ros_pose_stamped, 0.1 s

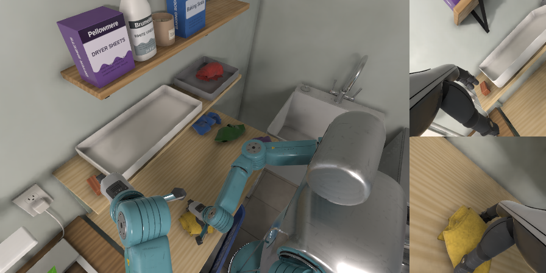R 414 153 881, 0 0 -100, 96 -29 0, 96, tips 15 -13 123, 21 106 124, 4 106 125. L 502 340 1273, 26 -3 -97, -96 11 -26, 88, tips 15 5 124, 21 -99 125, 4 -98 126. Base. Camera 205 432 1787, 37 -55 -75, -81 -58 3
right_pose: {position: {x: 0.4145, y: 0.1527, z: 0.8814}, orientation: {x: 0.803, y: 0.596, z: 0.000, w: 0.000}}
right_gripper: {position: 0.0960}
right_thumb: {thumb_x: 0.0153, thumb_y: -0.0125, thumb_z: 0.1229}
right_index: {index_x: 0.0213, index_y: 0.1058, index_z: 0.1242}
right_middle: {middle_x: 0.0040, middle_y: 0.1063, middle_z: 0.1253}
left_pose: {position: {x: 0.5025, y: 0.3403, z: 1.2728}, orientation: {x: -0.658, y: 0.741, z: -0.098, w: 0.086}}
left_gripper: {position: 0.0880}
left_thumb: {thumb_x: 0.0148, thumb_y: 0.0046, thumb_z: 0.1242}
left_index: {index_x: 0.0209, index_y: -0.0985, index_z: 0.1255}
left_middle: {middle_x: 0.0038, middle_y: -0.0982, middle_z: 0.1255}
base: {forward: 0.0000, left: 0.0000, turn_left: 0.000}

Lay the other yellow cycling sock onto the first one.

right_pose: {position: {x: 0.4145, y: 0.1527, z: 0.8793}, orientation: {x: 0.803, y: 0.596, z: 0.001, w: 0.001}}
right_thumb: {thumb_x: 0.0153, thumb_y: -0.0109, thumb_z: 0.1236}
right_index: {index_x: 0.0212, index_y: 0.1054, index_z: 0.1243}
right_middle: {middle_x: 0.0041, middle_y: 0.1065, middle_z: 0.1253}
left_gripper: {position: 0.0878}
left_thumb: {thumb_x: 0.0149, thumb_y: 0.0045, thumb_z: 0.1243}
left_middle: {middle_x: 0.0039, middle_y: -0.0984, middle_z: 0.1255}
base: {forward: 0.0000, left: 0.0001, turn_left: 0.000}
